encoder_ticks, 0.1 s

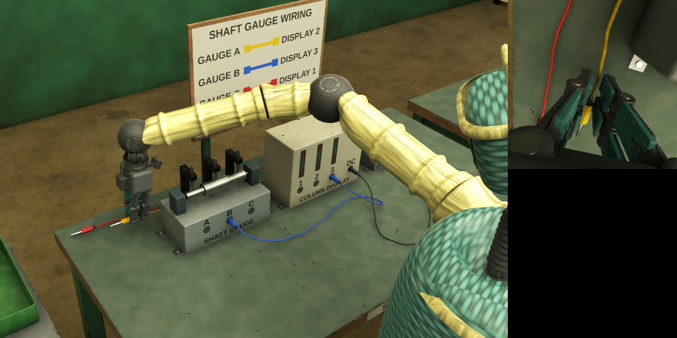R joints 105 16 63 68 -65 -72 -30, 924 -4 915, 2 7 -100, -97 26 0, 12. Torso joints 586. Base. Camera -47 740 1869, 51 -65 -56, -78 -63 2
3246,2226,2765,2816,1309,1233,1704,12,586,0,0,2048

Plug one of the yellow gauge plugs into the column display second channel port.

3271,2230,2783,2813,1333,1222,1703,0,586,0,0,2048
